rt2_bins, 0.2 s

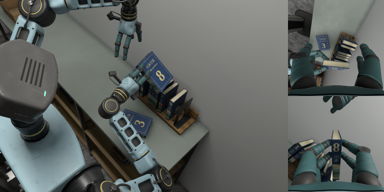R 508 73 1099, 97 23 6, 9 -57 82, 17, tips 19 -15 130, 19 18 131, -19 17 130, -19 -16 131. L 519 173 1156, 1 -1 -100, 94 35 1, 112, tips 19 66 131, 19 -66 131, -19 -66 131, -19 66 131. Base. Camera 34 -370 1748, 47 41 -78, 72 -69 7

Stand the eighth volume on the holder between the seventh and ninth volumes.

0 137 103 129 185 139 120 250 128 128 128 128 128 128 128 128 128 128 128 128 120 147 114 128 128 128 1 128 128 128 128 128 128 128 128 128 128 128 128 128 128 128
